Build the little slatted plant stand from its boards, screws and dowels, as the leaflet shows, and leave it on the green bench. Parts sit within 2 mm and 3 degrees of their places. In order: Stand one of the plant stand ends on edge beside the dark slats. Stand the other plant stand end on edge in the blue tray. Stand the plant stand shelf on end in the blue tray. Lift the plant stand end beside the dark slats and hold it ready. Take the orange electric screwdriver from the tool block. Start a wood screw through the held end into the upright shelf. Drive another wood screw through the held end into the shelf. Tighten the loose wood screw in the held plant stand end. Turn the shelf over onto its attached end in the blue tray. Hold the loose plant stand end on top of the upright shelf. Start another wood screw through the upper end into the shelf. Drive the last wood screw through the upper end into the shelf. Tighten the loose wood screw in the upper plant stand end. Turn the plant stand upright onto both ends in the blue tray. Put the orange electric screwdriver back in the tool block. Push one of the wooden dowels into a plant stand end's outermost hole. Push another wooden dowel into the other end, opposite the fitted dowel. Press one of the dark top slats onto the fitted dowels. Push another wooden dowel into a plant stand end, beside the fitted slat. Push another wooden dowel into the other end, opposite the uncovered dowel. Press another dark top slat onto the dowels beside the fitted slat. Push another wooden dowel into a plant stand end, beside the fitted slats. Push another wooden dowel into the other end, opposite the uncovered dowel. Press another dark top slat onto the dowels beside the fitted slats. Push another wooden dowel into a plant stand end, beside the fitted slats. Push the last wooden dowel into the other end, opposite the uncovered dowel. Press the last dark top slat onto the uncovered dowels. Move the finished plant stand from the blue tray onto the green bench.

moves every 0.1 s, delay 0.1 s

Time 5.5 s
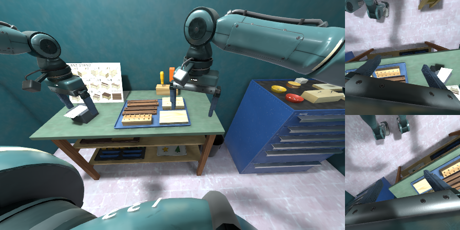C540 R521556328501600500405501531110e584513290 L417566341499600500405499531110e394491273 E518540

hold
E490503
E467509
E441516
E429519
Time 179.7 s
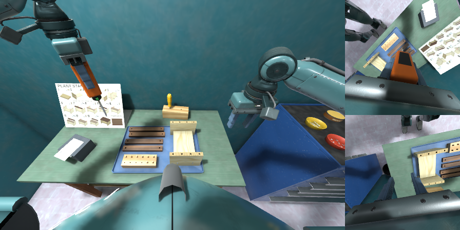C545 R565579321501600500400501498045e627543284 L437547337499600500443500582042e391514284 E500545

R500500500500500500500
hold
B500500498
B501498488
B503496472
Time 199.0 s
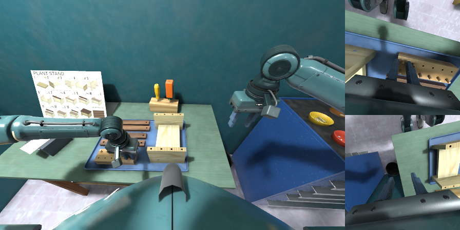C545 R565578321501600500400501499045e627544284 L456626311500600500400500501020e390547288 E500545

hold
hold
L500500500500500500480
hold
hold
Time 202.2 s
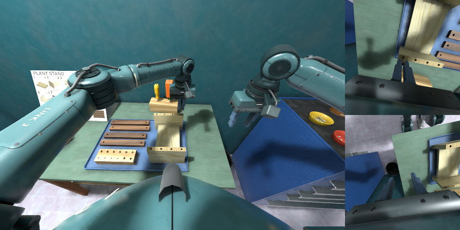C545 R565578321501600500400501499045e627544284 L514598364500600500400500501006e458538315 E500545

hold
L500500501
hold
hold
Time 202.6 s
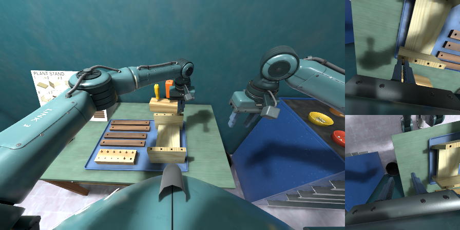C545 R565578321501600500400501499045e627544284 L514599364500600500400500501006e458538315 E500545

L500503500
L500505500
L500507500
L500507500
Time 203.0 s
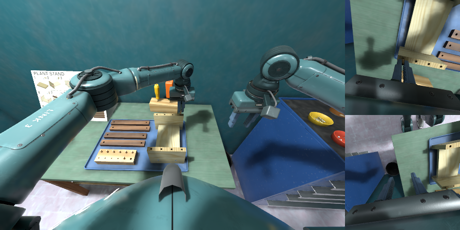C545 R565578321501600500400501499045e627544284 L514600364500600500400500501006e458538315 E500545

L500506500
L500505500
L500505500
hold
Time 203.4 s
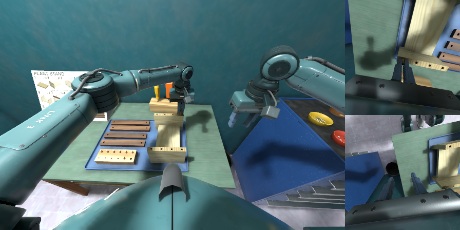C545 R565578321501600500400501499045e627544284 L514602364500600501400500501006e458540316 E500545

hold
L500500501
hold
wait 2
L500500500500500500510
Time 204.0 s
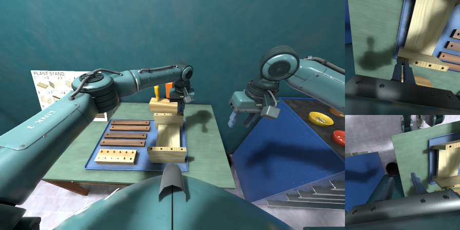C545 R565578321501600500400501499045e627544284 L514602364500600500400500501006e458540315 E500545

hold
hold
hold
hold
L500497499
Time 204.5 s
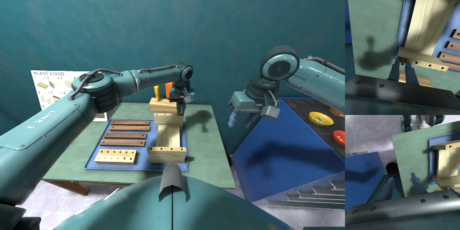C545 R565578321501600500400501499045e627544284 L514602364500600500400500501016e458540315 E500545

L500493499
L500491500
L500491500
L500494500
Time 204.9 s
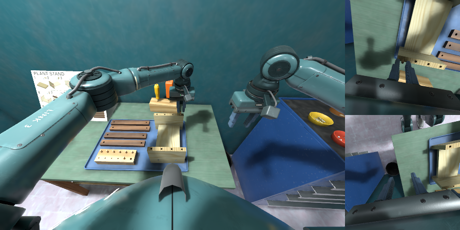C545 R565578321501600500400501499045e627544284 L514599364500600500400500501016e458539315 E500545

hold
hold
L500500500500500500484
L500501500
L500502499
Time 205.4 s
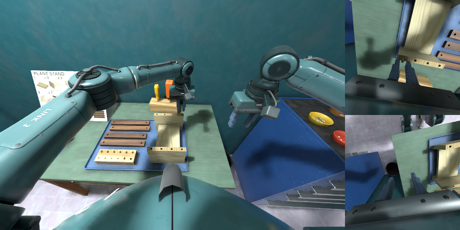C545 R565578321501600500400501499045e627544284 L514598364500600500400500501009e458538315 E500545

L500502499
L500504499
L500507499
L500509499
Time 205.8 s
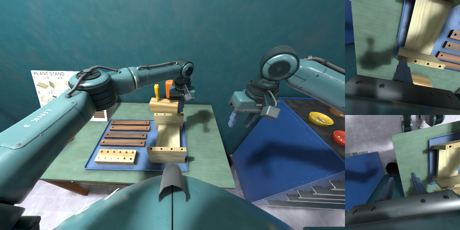C545 R565578321501600500400501499045e627544284 L514599364500600500400500501000e457539315 E500545

L500510499
L500514499
L500517499
L499520498
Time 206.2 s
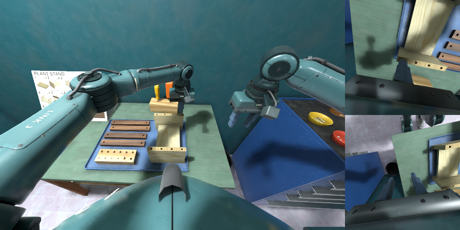C544 R565578321501600500400501499045e627544284 L514601364500600501400500501000e457540316 E500545

L500522498
L500525498
L500526497
L500525497
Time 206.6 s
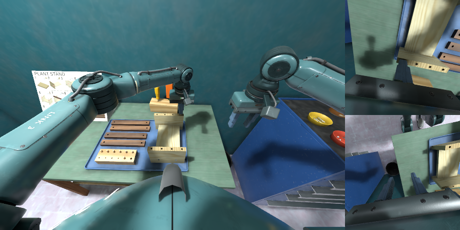C544 R565578321501600501400501499045e627544285 L514603364500600502400500501000e457541316 E500545

hold
hold
L499512497497500500520
L498499496
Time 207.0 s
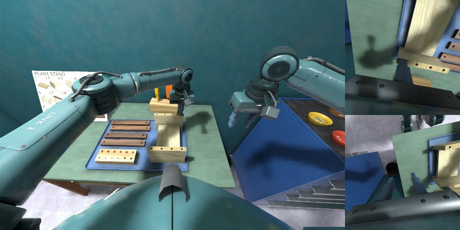C544 R565578321501600501400501499045e627544285 L514604364501600502400500501000e457541316 E500545

L491483491e484486502
L482470485
L469476474
L458492466500500500500
